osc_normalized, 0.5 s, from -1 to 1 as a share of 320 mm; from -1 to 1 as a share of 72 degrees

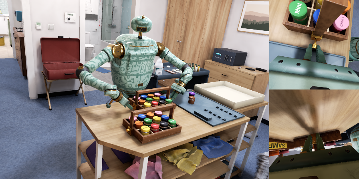R 426 -322 28, 9 74 -67, -99 11 -1, 15. L 466 51 30, -6 -55 -83, -99 11 0, 15. Base. Camera 1375 -1127 617, -71 62 -35, 63 77 10

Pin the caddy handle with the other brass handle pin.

[0.006, 0.011, 0.006, 0.000, 0.000, 0.000, 0.85, -0.003, -0.011, 0.004, 0.000, 0.000, 0.000, 0.85, 0.000, 0.000, 0.000]
